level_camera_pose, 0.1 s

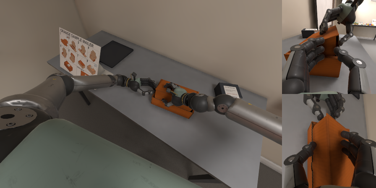R 148 568 408, -40 64 66, 37 -54 75, 57, tips 0 -39 145, 23 35 146, 0 35 146, -23 40 147. L 71 582 454, 93 -6 -37, -36 4 -93, 22, tips 0 20 145, 23 -19 147, 0 -19 147, -23 -18 146. Base. Head 24 54. Camera 691, 0 81 58, 100 0 0
R537642352460564566537446575057t500500500i500500500m500500500r500500500 L518646363593494463464504407022t500500500i500500500m500500500r500500500 B500500500 E500500

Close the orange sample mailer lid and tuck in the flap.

R537643352457569558540457581052t500505500i500498500m500499500r500495500 L518648363593496464464501407022m500500499r500495502 E499500
